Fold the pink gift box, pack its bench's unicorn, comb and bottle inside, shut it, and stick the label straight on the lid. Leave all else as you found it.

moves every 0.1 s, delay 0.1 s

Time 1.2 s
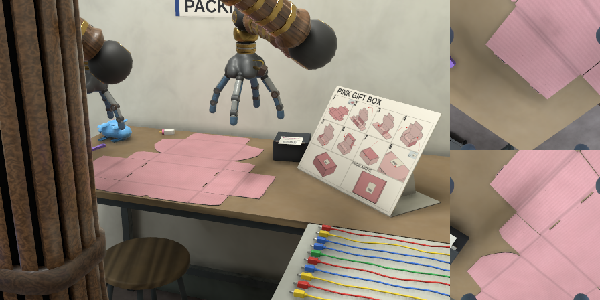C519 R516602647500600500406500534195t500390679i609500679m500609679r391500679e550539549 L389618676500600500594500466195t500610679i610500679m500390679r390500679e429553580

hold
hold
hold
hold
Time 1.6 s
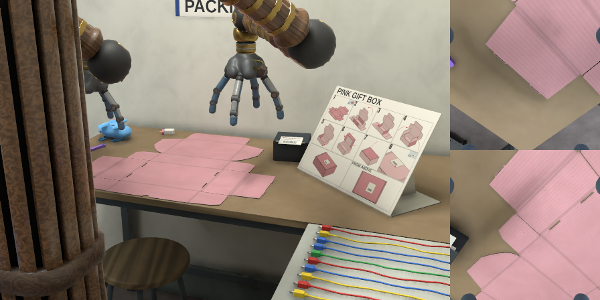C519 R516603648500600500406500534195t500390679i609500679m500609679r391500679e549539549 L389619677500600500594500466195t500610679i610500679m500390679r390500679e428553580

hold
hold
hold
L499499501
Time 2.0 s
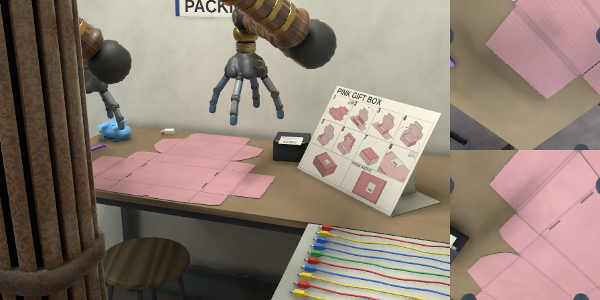C519 R516603648500600500406500534195t500390679i609500679m500609679r391500679e550539549 L389619676500600500594500466195t500610679i610500679m500390679r390500679e429553580

L498498503
L496495504501501499500e495503504
L495492506503501499500e491506504
L493490509503501499500e490507505
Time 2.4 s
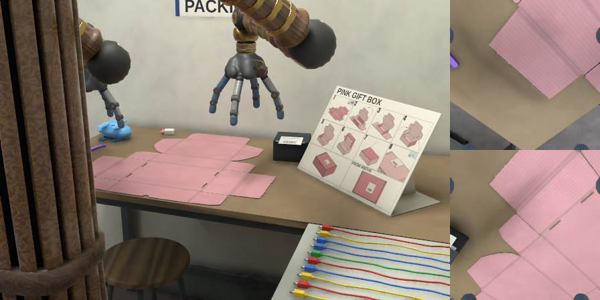C519 R516603648500600500406500534195t500390679i609500679m500609679r391500679e550539549 L388617678500600501594500465195t500610679i610500679m500390679r390500679e428554581

L493488510503502499500e488508507
L493486512504503499500e485509507
L493484513505504499500e483510507
L494483513505504499500e481511507
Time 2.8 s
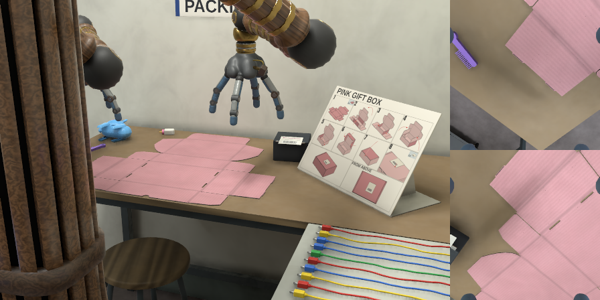C519 R516603648500600500406500534195t500390679i609500679m500609679r391500679e550539549 L386612684501600506592501462195t500610679i610500679m500390679r390500679e422557582

L494483513505505499500e480512508
L496482513505506499500e479512508
L497482513505507499500e478512508
L499483512505508500500e477511507
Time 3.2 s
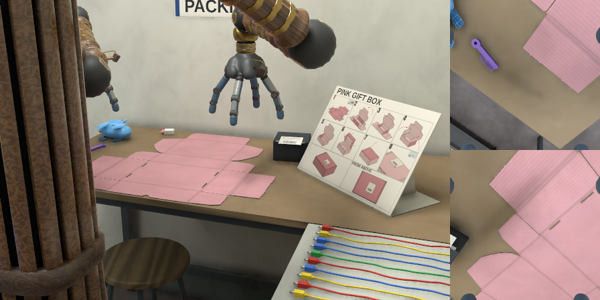C519 R516603648500600500406500534195t500390679i609500679m500609679r391500679e550539549 L384604690503599513589504455195t500610679i610500679m500390679r390500679e414563585

L502484511505509500500e476511506
L504486509505510500500e476511505
L505488506504511501500e476511504
L507491502503511501500e476510503
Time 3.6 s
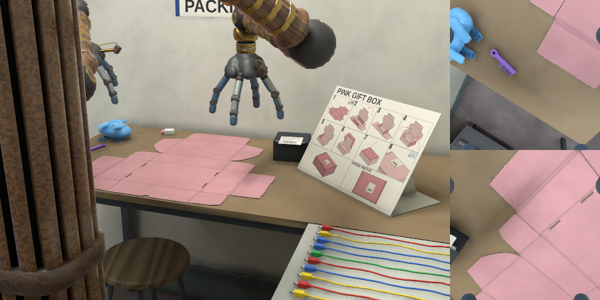C519 R516603648500600500406500534195t500390679i609500679m500609679r391500679e550539549 L386598695503598519581508443195t500610679i610500679m500390679r390500679e403568587

L509494500503511501500e476510501
L511497499503511501500e477509501
L511499500503511501500e479507502
L512500502503511502500e481506503
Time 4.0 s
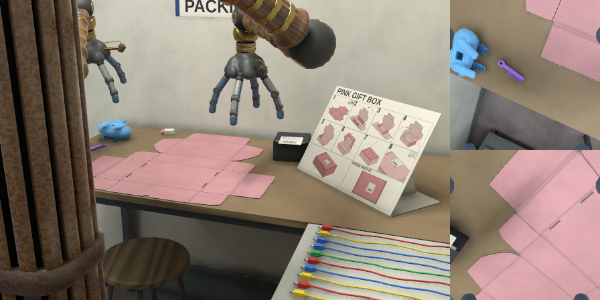C519 R516603648500600500406500534195t500390679i609500679m500609679r391500679e550539549 L390595695504597522570513430195t500610679i610500679m500390679r390500679e393573586

L512502502502511502500e483505503
L512505500502510502500e484504502
L513507497502510502500e484504500
L514508495501510501500e485504499
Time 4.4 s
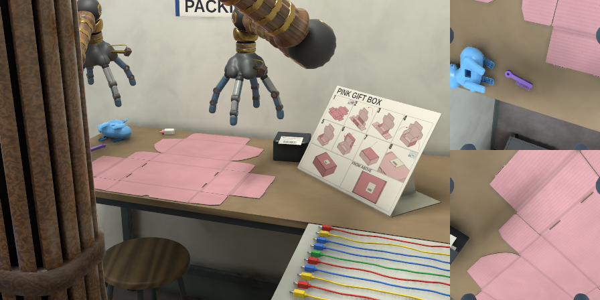C519 R516603648500600500406500534195t500390679i609500679m500609679r391500679e550539549 L396597696504597524558518420195t500610679i610500679m500390679r390500679e385576586

L513510493500509501500e486504499
L513511492500509501500e487504498
L513513490500509501500e488504497
L512513489499508501500e490504497
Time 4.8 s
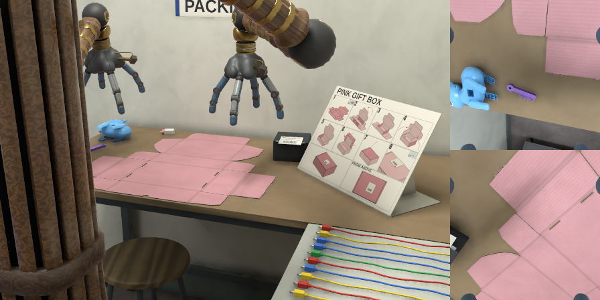C519 R516603648500600500406500534195t500390679i609500679m500609679r391500679e550539549 L403602693504597524545520413195t500610679i610500679m500390679r390500679e378578585

L511512488499507500500e491503497
L510512488499506500500e492502497
L509511489499506500500e493502498
L508510489499505500500e495502499
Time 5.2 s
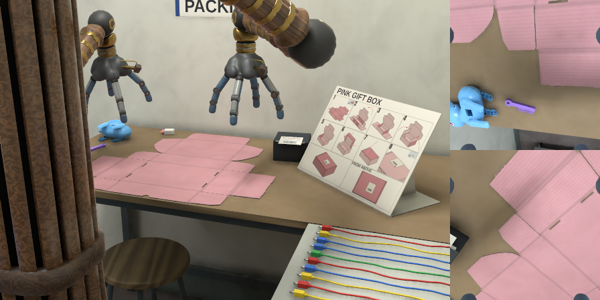C519 R516603648500600500406500534195t500390679i609500679m500609679r391500679e550539549 L408608689505597522536519408195t500610679i610500679m500390679r390500679e373580582

L507509490499504500500e496501499
L505507492499504500500e497500500
L504505494499503500500e498500501
L502503495
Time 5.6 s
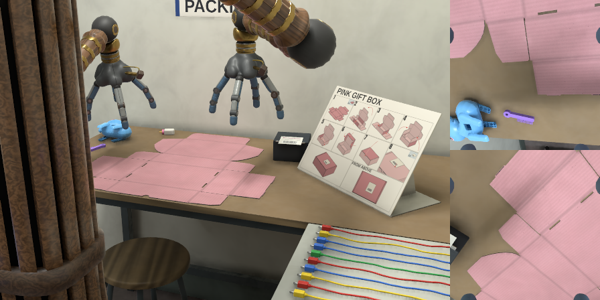C519 R516603648500600500406500534195t500390679i609500679m500609679r391500679e550539549 L411612685506598520529518406195t500610679i610500679m500390679r390500679e371581580

hold
hold
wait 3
L498499499500501500500
hold
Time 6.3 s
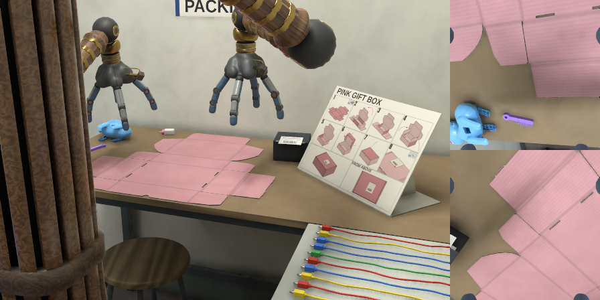C519 R516603648500600500406500534195t500390679i609500679m500609679r391500679e550539549 L412612684506598520529517406195t500610679i610500679m500390679r390500679e371581580

hold
hold
L500499499
L502497500500501499500
L506494501501502499500
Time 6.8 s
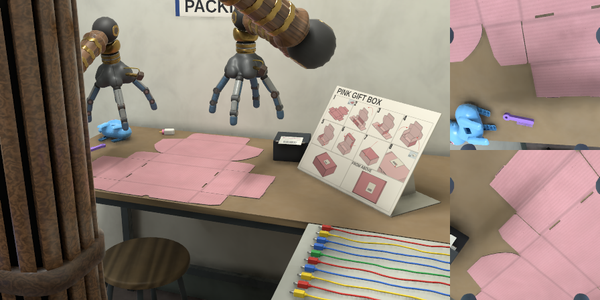C519 R516603648500600500406500534195t500390679i609500679m500609679r391500679e550539549 L412612684507598520528517406195t500610679i610500679m500390679r390500679e371581580

L510491502501503499500
L515488503502505498500e501495511
L519484504502507497500e499495514
L522482504503508497500e501494515
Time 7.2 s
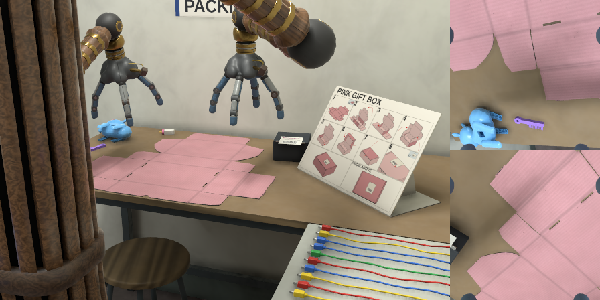C519 R516603648500600500406500534195t500390679i609500679m500609679r391500679e550539549 L418608685510597521522519404195t500610679i610500679m500390679r390500679e371580582

L525479504503509497500e502493516
L527476504504511497500e502492518
L529475503504512497500e501492520
L530474502504513497500e500491521
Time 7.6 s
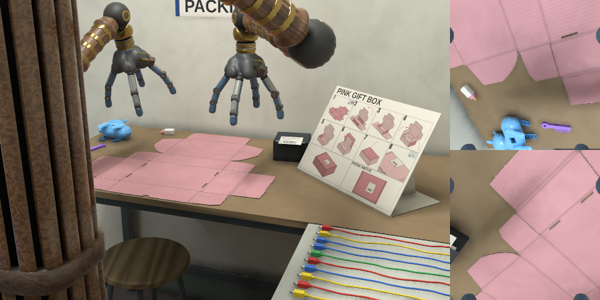C519 R516603648500600500406500534195t500390679i609500679m500609679r391500679e550539549 L430599688517596524509523403195t500610679i610500679m500390679r390500679e371578588

L530474500504514497500e498489522
L529474498504515498500e496488523
L528475496505515499500e495488524
L526477494505516499500e494488524
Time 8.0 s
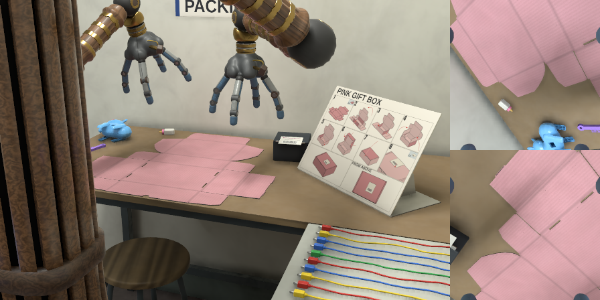C519 R516603648500600500406500534195t500390679i609500679m500609679r391500679e550539549 L444587688524593526488529405195t500610679i610500679m500390679r390500679e370573597

L524480492504517500500e492486524
L521483490503517501500e491485525
L517487488503517502500e489485525
L513491486502516503500e487485524
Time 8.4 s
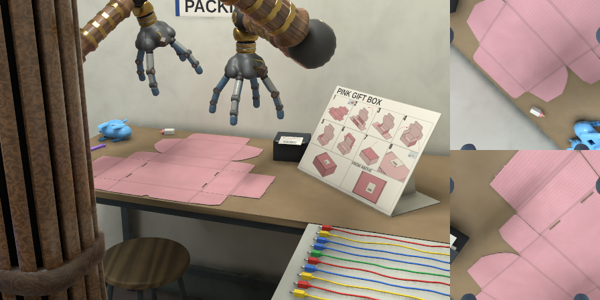C519 R516603648500600500406500534195t500390679i609500679m500609679r391500679e550539549 L455580685529592525465535413195t500610679i610500679m500390679r390500679e367568607

L509495485502516504500e486483523
L505500484501516505500e484483522
L500505483500516506500e483483521
L495509483499515506500e482484519
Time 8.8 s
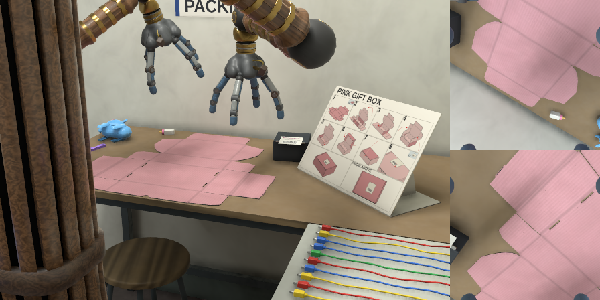C519 R516603648500600500406500534195t500390679i609500679m500609679r391500679e550539549 L459579678527594521442533425195t500610679i610500679m500390679r390500679e360562616

L491512484498514507500e481484518
L487515484498513507500e482484517
L484517484497512507500e482484515
L481518485497510508500e483485514
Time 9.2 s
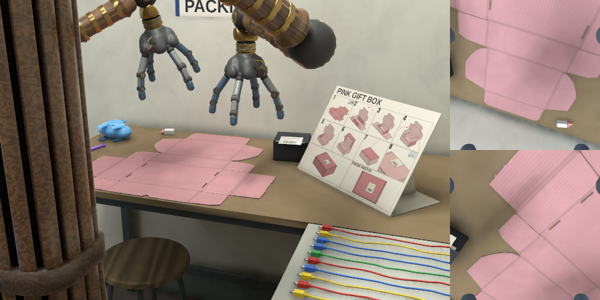C519 R516603648500600500406500534195t500390679i609500679m500609679r391500679e550539549 L455585671521597514425525439195t500610679i610500679m500390679r390500679e351556623

L479518486496509508500e484485512
L478518486496509507500e485486511
L478517488496508507500e485487509
L478516489496506507500e488489508
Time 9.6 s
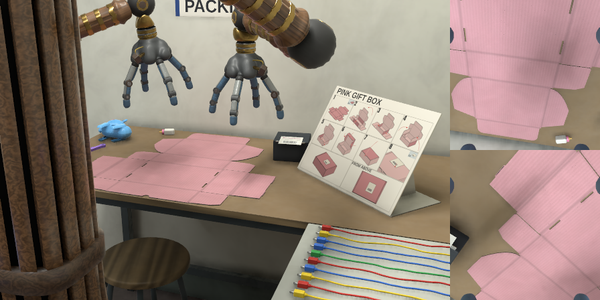C519 R516603648500600500406500534195t500390679i609500679m500609679r391500679e550539549 L445594665511599507415513449195t500610679i610500679m500390679r390500679e343550627

L480513490496505506500e490489507
L482512491497504505500e491491506
L484510493497503504500e493493505
L487507494497502503500e495495504
